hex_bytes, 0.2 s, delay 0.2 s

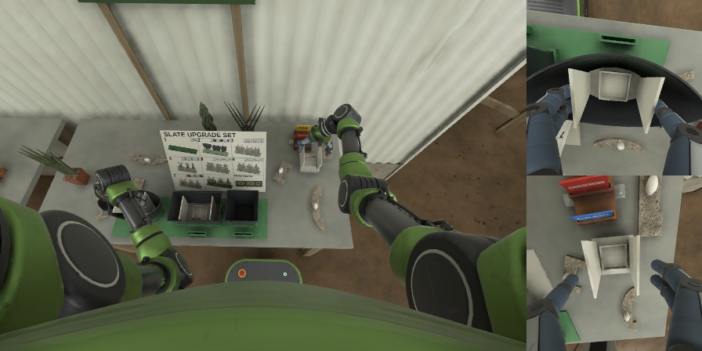R 226 864 535, 0 100 0, 100 0 -7, 102, tips 0 -60 146, 12 59 147, -12 59 147. L -521 847 286, 1 100 -1, -100 1 1, 104, tips 0 60 146, 12 -60 147, -12 -60 147. Base. Camera 997, 0 90 43, 100 0 0

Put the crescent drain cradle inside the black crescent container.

8027FE8308008008002FE8008008008008008008008008008017F988F8008008004B0800800800800800800800800800800800800
